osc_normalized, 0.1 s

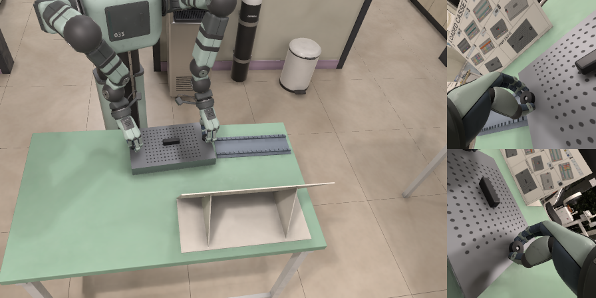R 384 -95 57, 0 1 -100, 99 10 0, 22, tips 12 21 104, 20 55 106, 5 57 105, -8 36 47. L 452 152 57, 0 -1 -100, -100 -3 1, 22, tips 13 -21 104, 21 -55 105, 5 -55 105, -8 -35 47. Base. Camera 1203 -307 1048, -52 38 -77, 48 87 11

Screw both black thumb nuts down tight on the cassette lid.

[0.006, -0.004, 0.000, 0.000, -0.008, -0.190, 0.82, 0.000, 0.000, 0.000, 0.000, 0.000, 0.000, 0.000, 0.000, 0.000, 0.000, 0.000, 0.000, 0.001, -0.003, 0.000, 0.002, -0.001, -0.190, 0.82, 0.000, 0.000, 0.000, 0.000, 0.000, 0.000, 0.000, 0.000, 0.000, 0.000, 0.000, 0.000, 0.000, 0.000, 0.000]
